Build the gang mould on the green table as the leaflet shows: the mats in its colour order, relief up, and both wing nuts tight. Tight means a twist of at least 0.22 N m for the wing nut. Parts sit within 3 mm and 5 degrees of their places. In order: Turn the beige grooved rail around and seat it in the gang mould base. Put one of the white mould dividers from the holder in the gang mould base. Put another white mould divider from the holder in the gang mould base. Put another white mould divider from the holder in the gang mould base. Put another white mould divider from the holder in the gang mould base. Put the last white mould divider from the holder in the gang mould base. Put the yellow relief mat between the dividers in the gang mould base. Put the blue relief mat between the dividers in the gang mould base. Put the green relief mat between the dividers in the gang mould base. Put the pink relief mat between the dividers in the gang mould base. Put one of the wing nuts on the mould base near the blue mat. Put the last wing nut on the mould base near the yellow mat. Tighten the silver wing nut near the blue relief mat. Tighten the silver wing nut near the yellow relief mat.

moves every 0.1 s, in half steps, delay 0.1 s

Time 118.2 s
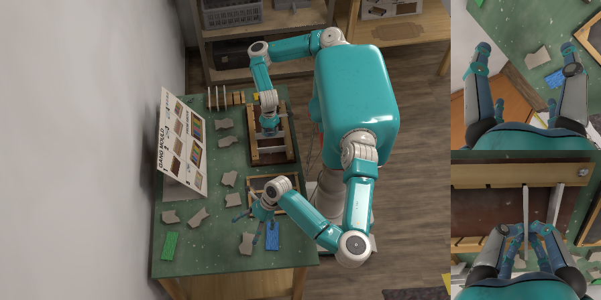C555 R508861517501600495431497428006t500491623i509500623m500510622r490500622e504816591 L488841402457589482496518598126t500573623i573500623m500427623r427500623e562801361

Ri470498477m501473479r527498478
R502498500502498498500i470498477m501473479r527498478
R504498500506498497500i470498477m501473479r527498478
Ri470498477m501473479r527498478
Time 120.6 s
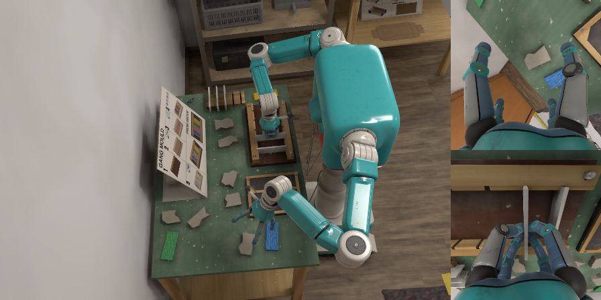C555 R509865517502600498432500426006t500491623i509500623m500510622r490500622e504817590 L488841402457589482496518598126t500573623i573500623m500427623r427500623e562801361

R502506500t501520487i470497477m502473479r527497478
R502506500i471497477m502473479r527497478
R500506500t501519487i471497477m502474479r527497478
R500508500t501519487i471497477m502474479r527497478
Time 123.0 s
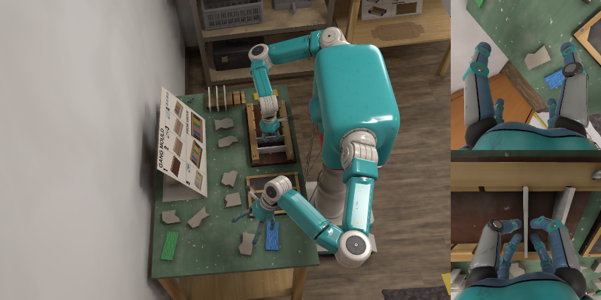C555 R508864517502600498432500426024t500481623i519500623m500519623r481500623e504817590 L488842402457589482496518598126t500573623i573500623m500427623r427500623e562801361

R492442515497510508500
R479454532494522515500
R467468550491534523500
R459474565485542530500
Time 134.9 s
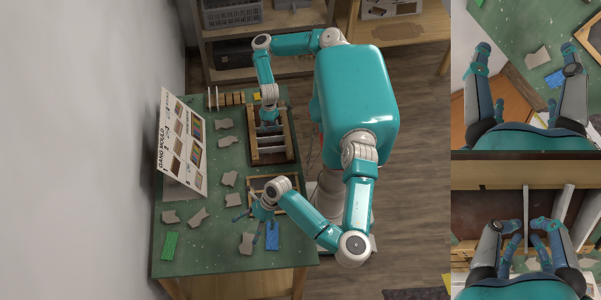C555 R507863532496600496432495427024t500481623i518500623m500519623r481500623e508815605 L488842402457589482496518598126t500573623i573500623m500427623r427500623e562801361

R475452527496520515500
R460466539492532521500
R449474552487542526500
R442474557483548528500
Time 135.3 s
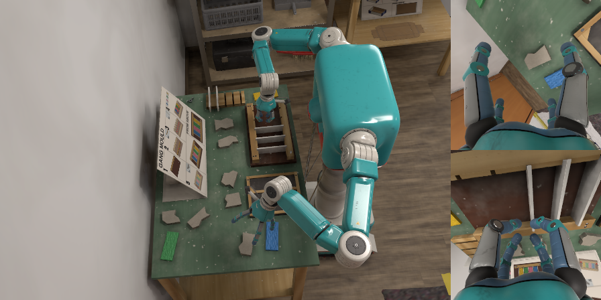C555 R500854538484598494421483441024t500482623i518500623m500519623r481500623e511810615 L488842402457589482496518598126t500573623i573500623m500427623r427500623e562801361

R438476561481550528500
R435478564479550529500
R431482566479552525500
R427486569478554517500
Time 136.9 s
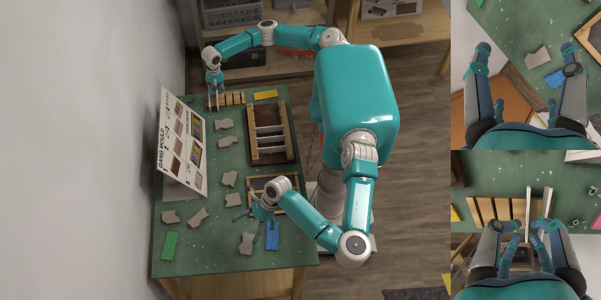C555 R449860586499600499426500567024t500482623i518500623m500519623r481500623e513811618 L488842402457589482496518598126t500573623i573500623m500427623r427500623e562801361

R500516500
R502504500
hold
R502496502500502500500
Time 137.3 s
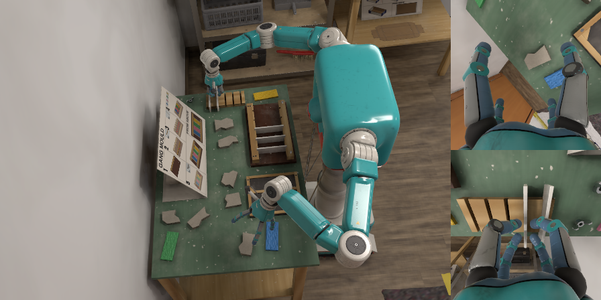C555 R448863586499600500426500567024t500482623i518500623m500519623r481500623e513812618 L488841402457589482496518598126t500573623i573500623m500427623r427500623e562801361

hold
R502498500
R502500500
R502514500
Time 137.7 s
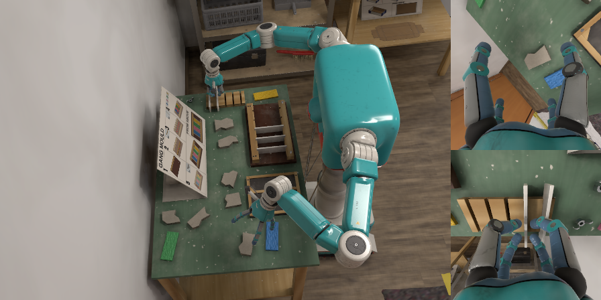C555 R448863586499600500427500568024t500482623i518500623m500519623r481500623e513812618 L488841402457589482496518598126t500573623i573500623m500427623r427500623e562801361

R502528500
R502532502
R500526502e500506498
R502514500
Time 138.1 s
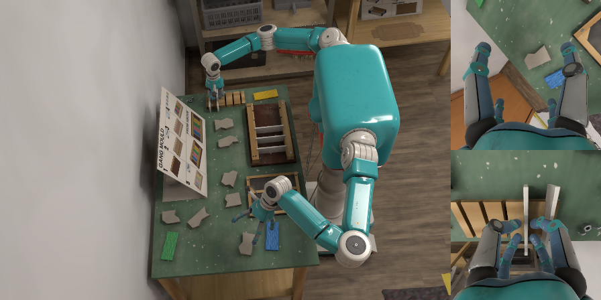C555 R448870586500600500427500568024t500482623i518500623m500519623r481500623e514815617 L488842402457589482496518598126t500573623i573500623m500427623r427500623e562801361

hold
R502498500
Rt500504500i497500500m500497500r505500500
Rt500505500i496500500m500496500
Rt500505500i496500500r506500500
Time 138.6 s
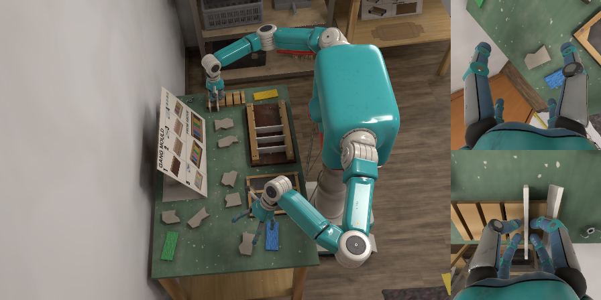C555 R448871586499600500427500568021t500483623i517500623m500518623r483500623e514815618 L488841402457589482496518598126t500573623i573500623m500427623r427500623e562801361

Rt500505500i496500500m500496500r506500500
Rt500505500i496500500m500496500r506500500
Rt500504500i495500500m500496500
Rt500500499i501500500m500495500
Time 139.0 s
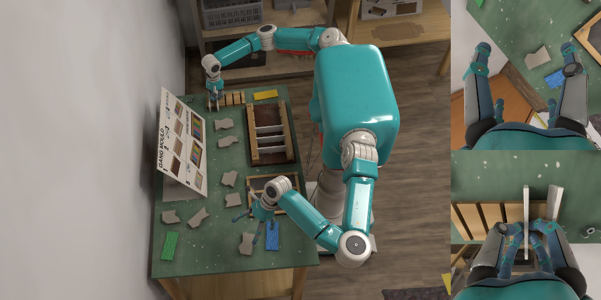C555 R448871586499600500427500568011t500489624i513500624m500514623r489500624e514815618 L488841402457589482496518598126t500573623i573500623m500427623r427500623e562801361

Rt500507496i490500495m500490495r512500494
Rt500519488i474500482m500475483r527500480
Rt500527480i464500469m500465469r536500466
Rr535500467
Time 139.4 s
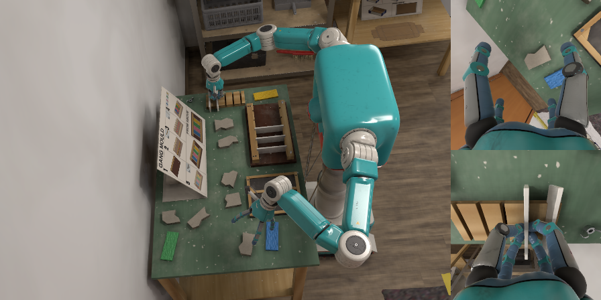C555 R448871586499600500427500568006t500492622i511500622m500511622r492500623e514815618 L488842402457589482496518598126t500573623i573500623m500427623r427500623e562801361

Rt500523482i467500471m500467471r534500469
hold
Ri467500472m500468472
hold
R500494500
R500474500
R502452500
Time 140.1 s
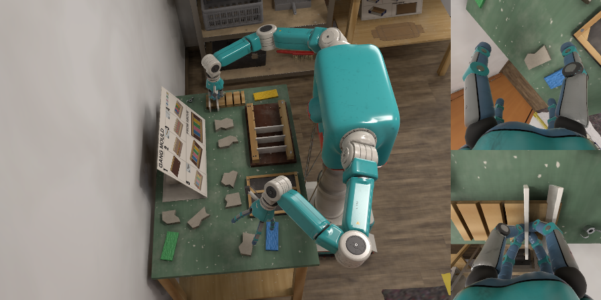C555 R448870586499600500427500568005t500492622i511500622m500511622r492500623e514814618 L488842402457589482496518598126t500573623i573500623m500427623r427500623e562801361

R502436500
R504432500500498500500
R511434495501492506500
R523440487499484512500
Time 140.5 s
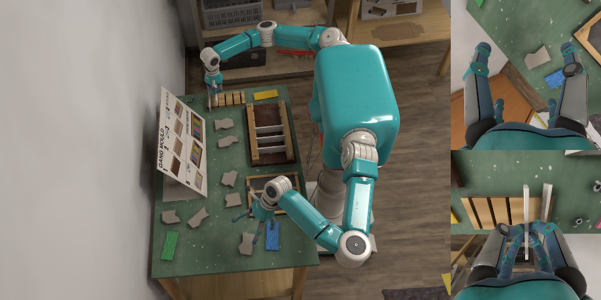C555 R449856585497600500425498566005t500492622i511500622m500511622r492500623e514808620 L487842402457589482496518598126t500573623i573500623m500427623r427500623e562801361

R541454475500472522500
R556468464501460530500
R568476456506454536500t500522483m500467471
R571474454508450537500
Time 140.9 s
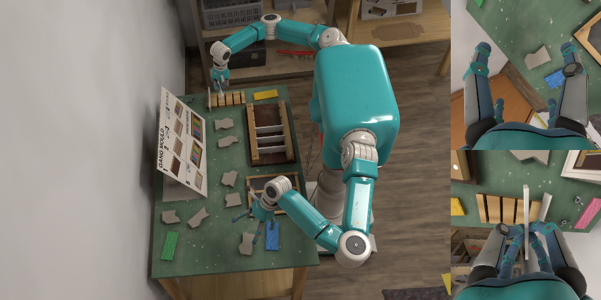C555 R458849580480598499414483548005t500492622i511500622m500511622r492500623e521807630 L488842402457589482496518598126t500573623i573500623m500427623r427500623e562801361

R575476451512448537500
R579478449514446533500e525488525
R583484446517444522500e511486513
R582492444521442508500
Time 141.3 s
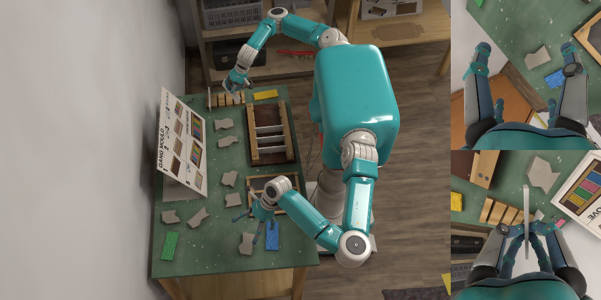C555 R473844569456590495410457509005t500492622i511500622m500511622r492500623e527805636 L488842402457589482496518598126t500573623i573500623m500427623r427500623e562801361

R578504445521442490500
R575514447521444475500
R571518450521446468500
R567520452518448466500
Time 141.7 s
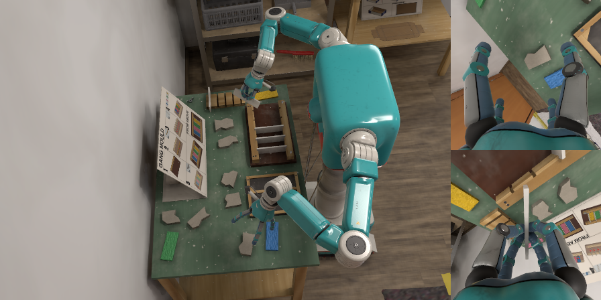C555 R492847556471596493413471459005t500492622i511500622m500511622r492500623e520805630 L488841402457589482496518598126t500573623i573500623m500427623r427500623e562801361

R562518457514452466500
R554516462509458471500
R543518469506466477500
R532520478502476484500
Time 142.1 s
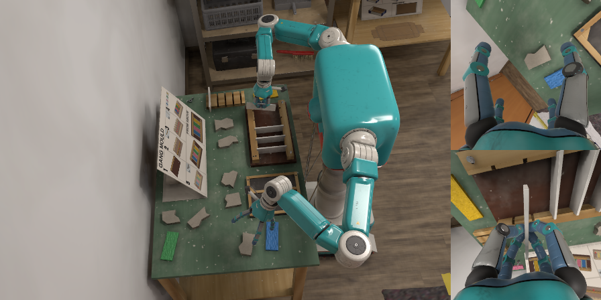C555 R503851548492600495425491434005t500492622i511500622m500511622r492500623e514807621 L488842402457589482496518598126t500573623i573500623m500427623r427500623e562801361

R519522488501486490500
R509526495501492494500
R506528497
R502526498
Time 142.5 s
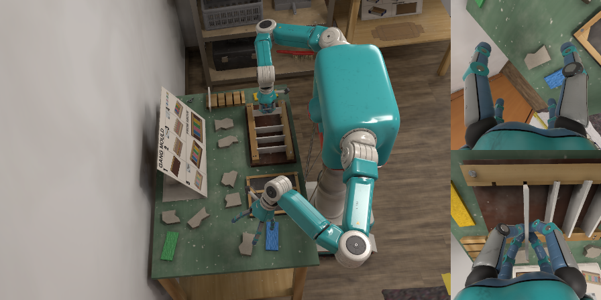C555 R507857546500600496432497427005t500492622i511500622m500511622r492500623e514811619 L488841402457589482496518598126t500573623i573500623m500427623r427500623e562801361

R502518500
R500508500
Rt500521484i467500471m500467470
R502500500
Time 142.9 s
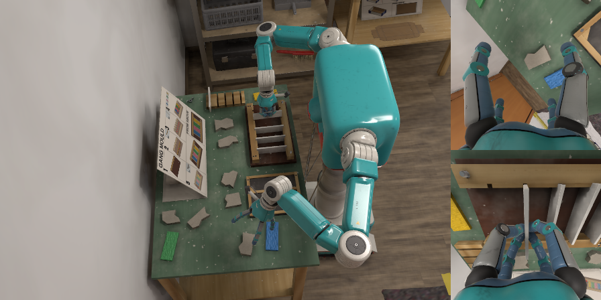C555 R507860545500600496432497427005t500492622i511500622m500511622r492500623e514812619 L488841402457589482496518598126t500573623i573500623m500427623r427500623e562801361

hold
hold
hold
R500498500
R500500502498502502500
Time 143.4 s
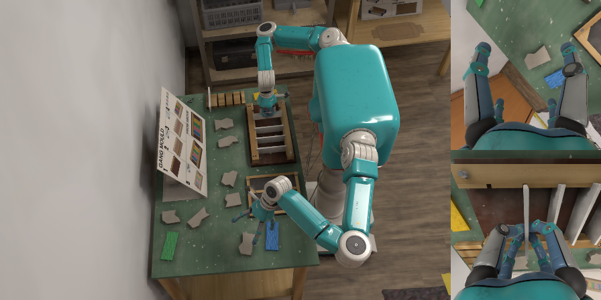C555 R507861545500600496432497427005t500492622i511500622m500511622r492500623e514813619 L488841402457589482496518598126t500573623i573500623m500427623r427500623e562801361

R502502502
R502502500
R502502500
R502504500
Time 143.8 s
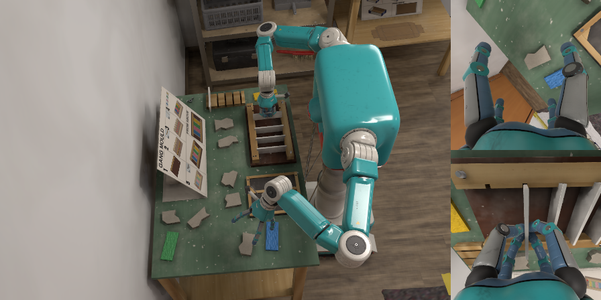C555 R507862545499600495431496427005t500492622i511500622m500511622r492500623e515813619 L488841402457589482496518598126t500573623i573500623m500427623r427500623e562801361

R502504500
R502506500
R500506500m500466469r534500468
R500506500
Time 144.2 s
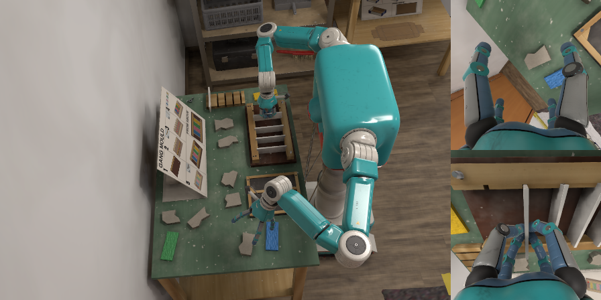C555 R507864546499600496431496427005t500492622i511500622m500511622r492500623e515814619 L488841402457589482496518598126t500573623i573500623m500427623r427500623e562801361

R502506500
R502508500
R502508500
R500506500
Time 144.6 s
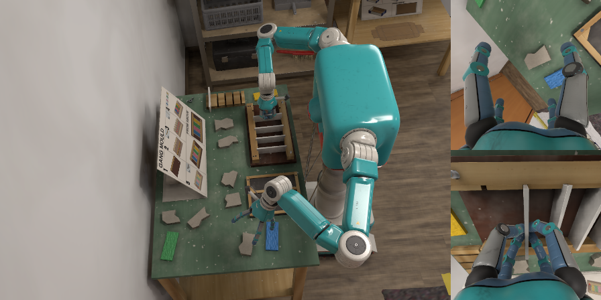C555 R507866546499600496431496427005t500492622i511500622m500511622r492500623e515816619 L488841402457589482496518598126t500573623i573500623m500427623r427500623e562801361

R500506500
R502508500
R502508500
R502506500
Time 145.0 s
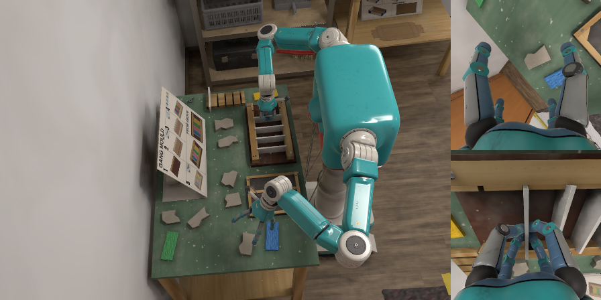C555 R507868546499600496431496427005t500492622i511500622m500511622r492500623e516817619 L488841402457589482496518598126t500573623i573500623m500427623r427500623e562801361

R502504500
hold
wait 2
Rt500511494i481500488m500480487r520500487
Rt500501500i499500500m500499500r501500500
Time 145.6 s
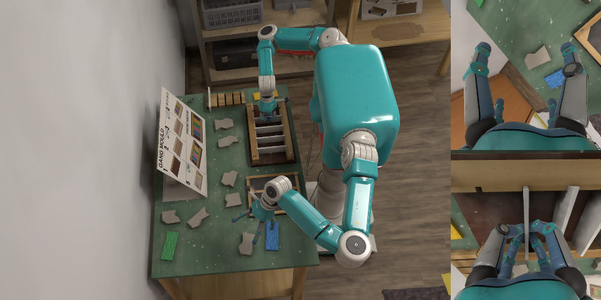C555 R507869546499600496431496427005t500492622i511500622m500511622r492500623e516817619 L488841402457589482496518598126t500573623i573500623m500427623r427500623e562801361

Rt500499500i501500500m500501500r499500500
Rt500498500i502500500m500503500r497500500
Rt500497499i503500499m500503499r497500499
Rt500493500i506500500m500506500r492500500
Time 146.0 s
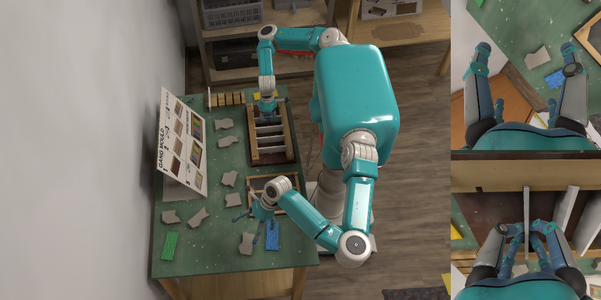C555 R507869546499600496431496427011t500489623i513500623m500514623r489500623e516817619 L488841402457589482496518598126t500573623i573500623m500427623r427500623e562801361

Rt500492500i507500500m500507500r491500500
Rm500505500r493500500
Ri501500500m500501500r497500500
Rt500499501m500499501
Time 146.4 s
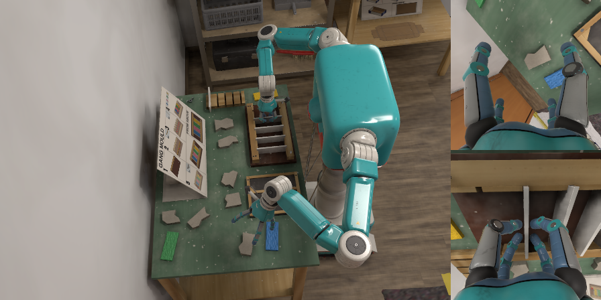C555 R507869546499600496431496427025t500482622i520500623m500520622r481500623e516817619 L488841402457589482496518598126t500573623i573500623m500427623r427500623e562801361

R500488500i499500501
R500468500
R498450502500502502500
R492442505500506504500
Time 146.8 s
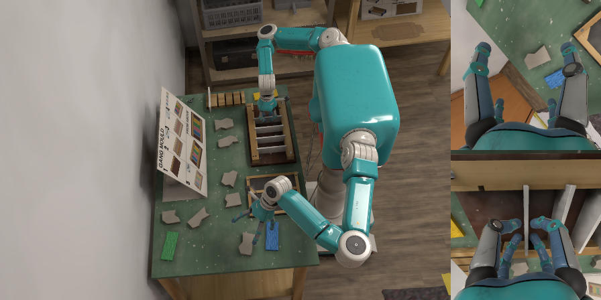C555 R507864546499600496431496427025t500481623i519500623m500519623r481500623e515814620 L488841402457589482496518598126t500573623i573500623m500427623r427500623e562801361

R479446514499516510500
R462460524496528519500
R447470534493538527500
R436476539489544531500
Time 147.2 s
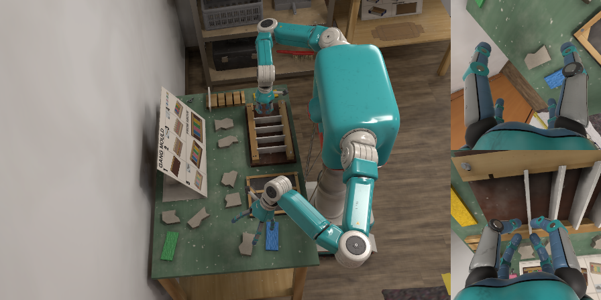C555 R500855549488599495422487439024t500481623i519500624m500518623r481500623e517809624 L488841402457589482496518598126t500573623i573500623m500427623r427500623e562801361

R428476542485548532500
R426476544483550532500
R425478547481550528500
R421482549479552525500
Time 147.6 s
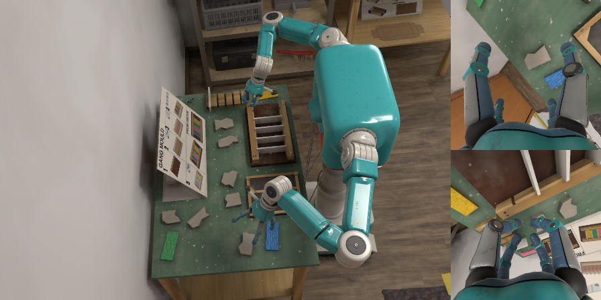C555 R484850559463593493412462472024t500481623i519500624m500518623r481500623e524808632 L488841402457589482496518598126t500573623i573500623m500427623r427500623e562801361

R415492552479554512500
R411502550479554496500e500502500
R413510548482552480500
R417514546485548470500
